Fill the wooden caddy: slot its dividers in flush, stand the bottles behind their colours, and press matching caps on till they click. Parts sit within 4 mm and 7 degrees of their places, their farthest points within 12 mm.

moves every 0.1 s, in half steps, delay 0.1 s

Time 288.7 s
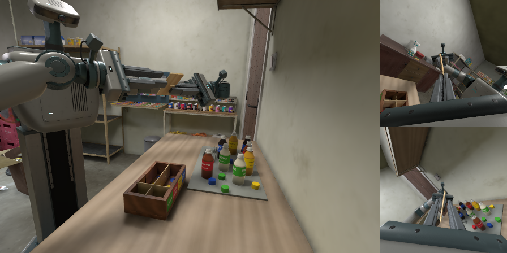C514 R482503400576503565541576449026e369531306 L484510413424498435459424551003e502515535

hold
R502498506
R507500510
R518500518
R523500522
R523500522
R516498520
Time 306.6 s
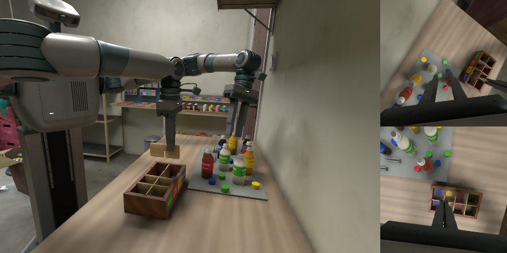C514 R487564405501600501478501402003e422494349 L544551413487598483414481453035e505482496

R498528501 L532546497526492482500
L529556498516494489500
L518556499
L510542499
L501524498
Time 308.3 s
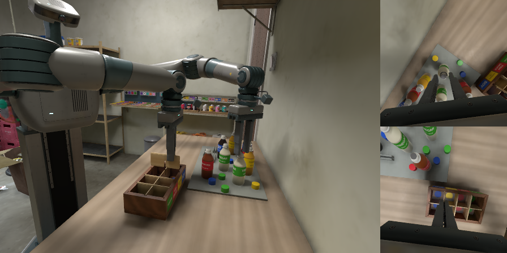C514 R488573405500600500478500402003e423499350 L551567413500600500416500446024e505487484

R496526501 L496508499
R498540499e503518503
R498554499e506530505
R498560499
R498560501
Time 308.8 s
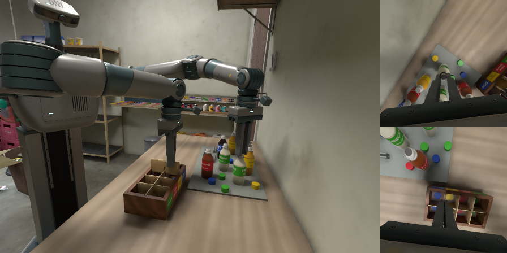C514 R488580406500600500478500402003e424502350 L551567413500600500416500446019e505487484

R498550499
R498538499
hold
hold
R498506501
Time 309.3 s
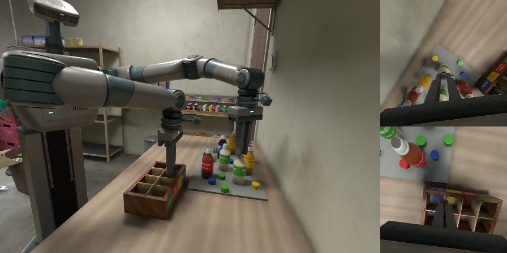C514 R488587406500600500478500402003e424506350 L551567413500600500416500446019e505486484

hold
hold
R498502499500500500514
hold
hold
R498498501
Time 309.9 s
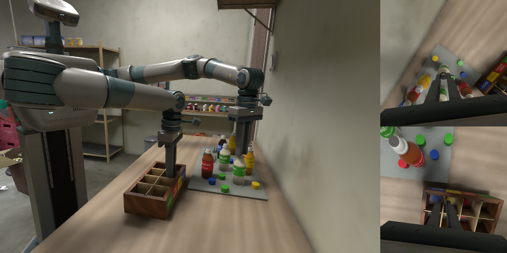C514 R488588405500600500478500402017e424507350 L551567413500600500416500446019e505486484

R498490501 L496500499
R498478501 L496486501
R493452498 L491462497
R483422492 L479428492
R458410483499500498511 L453412481
R423420466 L419422468e484448494
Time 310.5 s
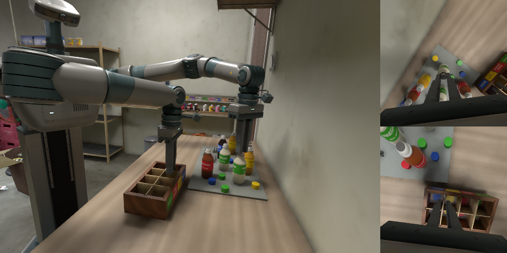C514 R487582405500600500478500402017e423503349 L551563412499600500416499446019e505484484

R397438454500500500512 L393444455
R381454444e428464411 L378462447
R374462441501500502510 L372470442
R370466441 L371474444
R368466441501500502509 L369476445
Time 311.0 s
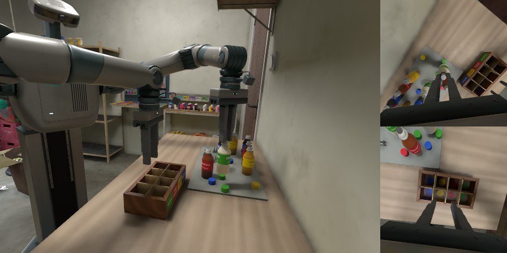C514 R466568396501600500478500402047e408493330 L529551402500600500416500446019e501473483

R368466441 L369476445
R368466441501500502504 L368476443
R368468441e397480428 L368476443e473468445
R370468441e392478432 L368474443e468464441
R370468443 L369476445
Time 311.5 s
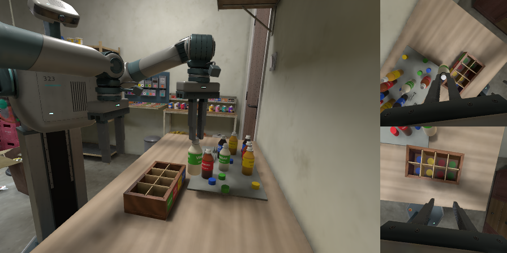C514 R443562385501600500478501402060e392489317 L506547392500600500416500446019e498467476

R373472444 L369476445
R375476445 L369476445
R392484453499500502500 L376488447
R416490464 L388508454
R448494478 L414528465
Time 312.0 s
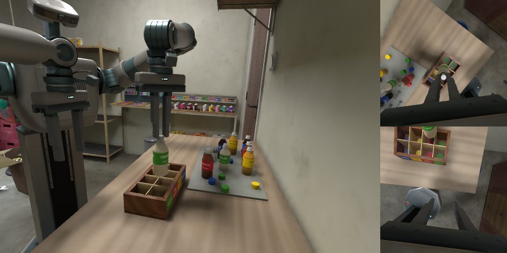C514 R418557373501600500478501402060e368486305 L480543381500600500416500446019e490460464

R472496491e472498491 L448538480
R489498499e489496497 L477534492
hold
hold
hold
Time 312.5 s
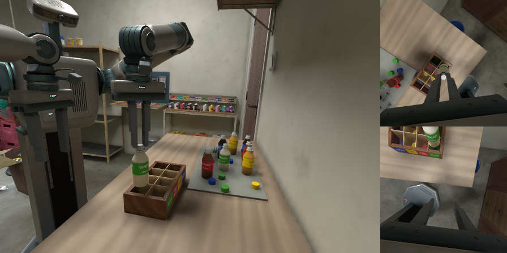C514 R412557370500600500478500402060e361486303 L469550376500600500416500446019e488462457

hold
hold
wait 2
R501498504 L499498504
R502498506 L502498506
hold
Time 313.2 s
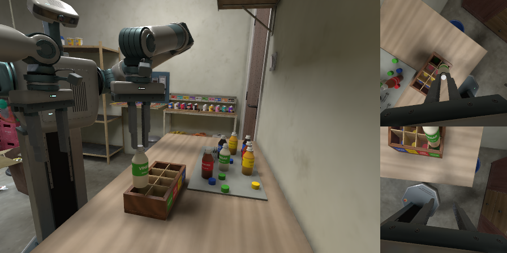C514 R412557370500600500478500402060e361486303 L468550376500600500416500446019e488462457

R501498504
hold
hold
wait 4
L499504502
L497510503
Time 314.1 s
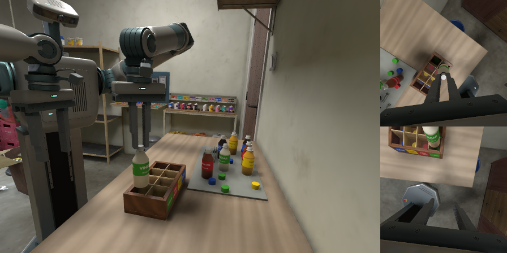C514 R412557371500600500478500402060e361486303 L469550376500600500416500446019e488462457

L497520503
L499528502
L499546502e504520486
L499560502e506528484
L499562502
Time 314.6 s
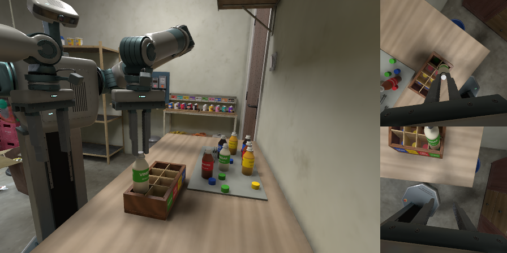C514 R412556371500600500478500402060e361486303 L469557376500600500416500446019e489465455

L501556502
L501538502
L499526502499500498516
L499514504
hold
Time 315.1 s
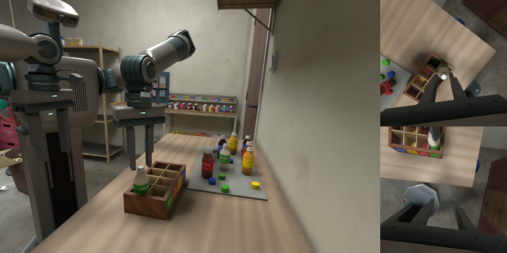C514 R412556371500600500478500402060e361486303 L469566376500600500416500446035e489469453

hold
hold
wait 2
L499484502
L501468504
L518446518
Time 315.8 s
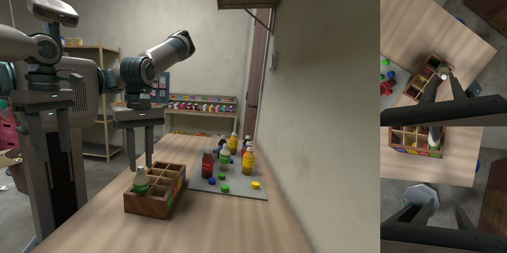C514 R412557371500600500478500402060e361486303 L469565376500600500416500446035e489468454

L538436537
L566448560
L586468579
L600486589
L605494594e538512601
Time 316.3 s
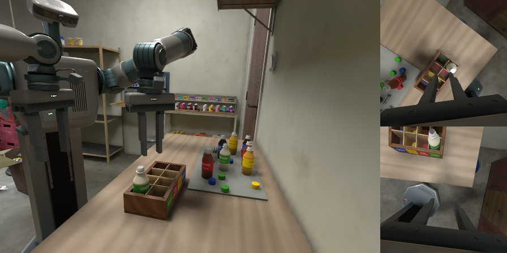C514 R412556371500600500478500402060e361486303 L479556385500600500416500446035e494465469

L608496595e534514600
L606498596e529516598
L606498596e524518595
L606498596e519518592
L608496597
